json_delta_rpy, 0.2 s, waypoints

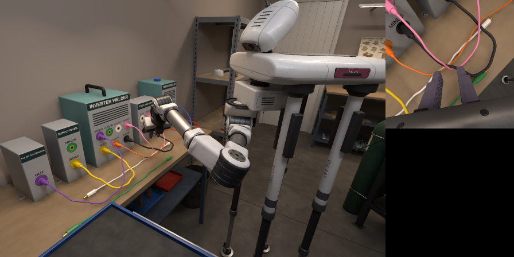R 604 -106 149, 15 -56 -82, -97 -26 0, 24. Base. Camera 610 783 558, -19 -90 -39, -98 19 3

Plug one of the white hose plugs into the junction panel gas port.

{"arm": {"position": {"x": -67.9, "y": -20.7, "z": 16.2}, "rotation": {"roll": 0.2, "pitch": 0.4, "yaw": -17.9}}, "base": {"forward": 0.1, "left": -0.1, "turn_left": 0.0}}
